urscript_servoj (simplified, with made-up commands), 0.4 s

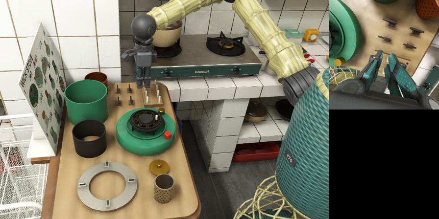R joints 149 62 36 112 -67 -82 36, 635 -414 115, 0 1 -100, 0 -100 -1, 17. Torso joints 500. Camera 756 587 800, -16 -76 -63, -98 16 6
servoj([2.5940, 1.0876, 0.6210, 1.9612, -1.1731, -1.4305, 0.6365])
rq_move(216)
set_torso([0.500])

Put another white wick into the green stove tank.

servoj([2.5787, 1.1675, 0.5726, 1.9304, -1.2578, -1.4295, 0.5603])
rq_move(218)
